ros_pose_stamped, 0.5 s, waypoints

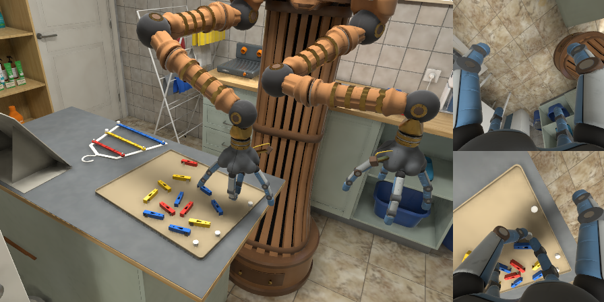R 634 -63 63, 0 0 -100, 100 -1 0, 12, tips 0 -16 179, 119 0 176, 0 16 179, -124 0 173. L 579 378 150, 0 0 -100, 0 -100 0, 195, tips 0 110 179, 110 0 179, 0 -110 179, -110 0 179. Base. Camera 1439 141 704, -83 -25 -50, -32 94 6
right_pose: {position: {x: 0.6343, y: -0.0634, z: 0.0626}, orientation: {x: 0.712, y: 0.703, z: 0.002, w: 0.001}}
right_gripper: {position: 0.0115}
right_thumb: {thumb_x: 0.0000, thumb_y: -0.0155, thumb_z: 0.1790}
right_index: {index_x: 0.1189, index_y: -0.0001, index_z: 0.1755}
right_middle: {middle_x: 0.0000, middle_y: 0.0156, middle_z: 0.1786}
right_ring: {ring_x: -0.1244, ring_y: 0.0001, ring_z: 0.1735}
left_pose: {position: {x: 0.5794, y: 0.3776, z: 0.1496}, orientation: {x: 1.000, y: 0.000, z: -0.001, w: 0.001}}
left_gripper: {position: 0.1954}
left_thumb: {thumb_x: 0.0000, thumb_y: 0.1098, thumb_z: 0.1788}
left_index: {index_x: 0.1098, index_y: 0.0000, index_z: 0.1788}
left_middle: {middle_x: 0.0000, middle_y: -0.1098, middle_z: 0.1788}
left_ring: {ring_x: -0.1098, ring_y: 0.0000, ring_z: 0.1788}
base: {forward: 0.0000, left: 0.0000, turn_left: 0.000}

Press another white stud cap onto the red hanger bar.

right_pose: {position: {x: 0.6031, y: -0.1981, z: 0.0617}, orientation: {x: 0.712, y: 0.702, z: 0.000, w: -0.001}}
right_gripper: {position: 0.0000}
right_thumb: {thumb_x: 0.0000, thumb_y: -0.0095, thumb_z: 0.1755}
right_index: {index_x: 0.1200, index_y: -0.0001, index_z: 0.1747}
right_middle: {middle_x: 0.0000, middle_y: 0.0071, middle_z: 0.1741}
right_ring: {ring_x: -0.1249, ring_y: 0.0001, ring_z: 0.1732}
left_pose: {position: {x: 0.5799, y: 0.3773, z: 0.1495}, orientation: {x: 1.000, y: 0.000, z: -0.001, w: 0.000}}
base: {forward: 0.0000, left: 0.0003, turn_left: 0.001}
